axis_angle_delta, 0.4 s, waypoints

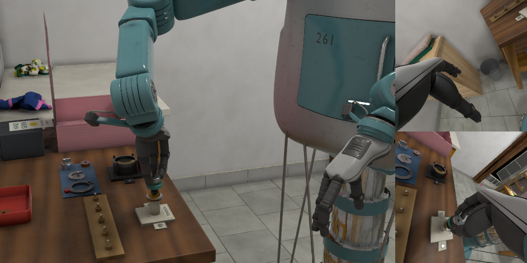R 414 -228 894, 0 0 -100, -86 -50 0, 23, tips 15 26 124, 24 64 126, 7 64 125. L 280 119 899, 0 0 -100, -100 0 0, 96, tips 15 12 123, 21 -106 124, 4 -106 125. Camera 952 517 1306, -62 -71 -33, -75 66 0

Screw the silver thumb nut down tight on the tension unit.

right position: 0.0 -0.1 -0.1; rotation: 0.00 0.00 -1.00 50.9; gripper: 0.5; thumb: 0.1 1.2 -0.3; index: -0.1 -0.6 -0.2; middle: 0.0 -0.5 -0.2
left position: 0.0 0.0 0.0
